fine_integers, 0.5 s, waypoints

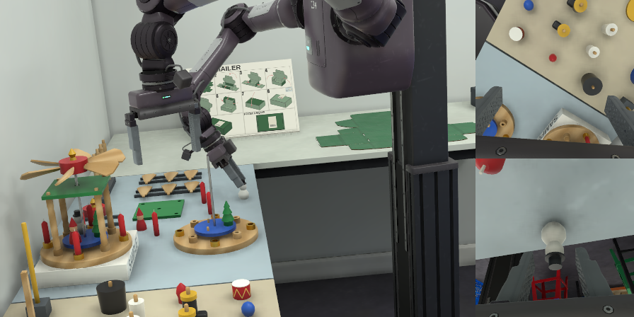R 286 -349 56, -48 13 -86, -26 -96 0, 43. L 504 269 321, 0 0 -100, 93 36 0, 110. Base. Camera 557 1578 649, -13 -96 -26, -98 16 -9
28613,-34894,5584,-29415,3956,7932,4346,50446,26918,32090,17744,25895,9,11000,0,0,0

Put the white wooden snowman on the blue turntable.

27821,-34650,3980,-29422,3952,7888,4346,50456,26934,32081,17743,25895,5,11000,0,0,0
